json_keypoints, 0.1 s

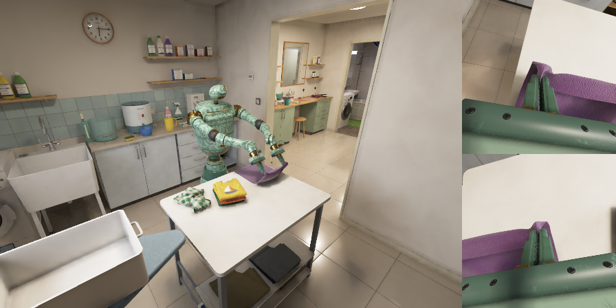R 767 -96 923, 69 -2 -73, -1 -100 2, 4. L 765 129 919, 69 -1 -73, -1 -100 0, 4. Base. Camera 1679 -1094 1637, -72 56 -40, 62 78 -2
{"right": {"points": [684.8, -94.3, 1010.1, 767.3, -84.2, 922.6, 767.1, -108.4, 923.0]}, "left": {"points": [682.8, 129.7, 1006.3, 765.1, 116.7, 919.1, 765.3, 141.2, 919.0]}, "base": [0.0, 0.0, 0.000]}

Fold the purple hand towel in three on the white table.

{"right": {"points": [681.1, -94.0, 1010.3, 763.5, -84.1, 922.8, 763.3, -107.9, 923.2]}, "left": {"points": [680.4, 130.0, 1007.5, 762.7, 117.8, 920.2, 762.8, 141.3, 920.2]}, "base": [-0.1, 0.0, 0.000]}
